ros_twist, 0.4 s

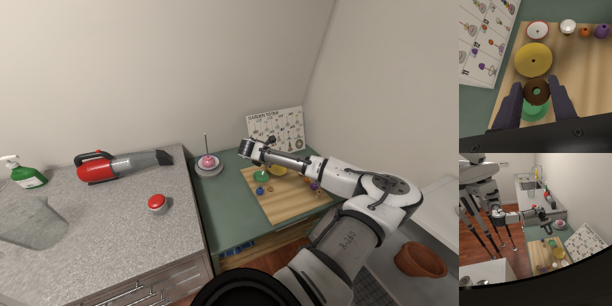R 822 -37 188, 60 -42 -68, -57 -82 0, 33. Base. Head 14 40. Camera 252 20 690, 74 18 -65, 23 -97 0

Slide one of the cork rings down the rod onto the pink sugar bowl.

twist: {linear: {x: 0.014, y: 0.229, z: 0.084}, angular: {x: 0.00, y: 0.00, z: 0.66}}
gripper: {position: 0.023}
cmd_vel: {linear: {x: 0.000, y: 0.000}, angular: {z: 0.000}}
head: {pan: 0.00, tilt: 0.00}
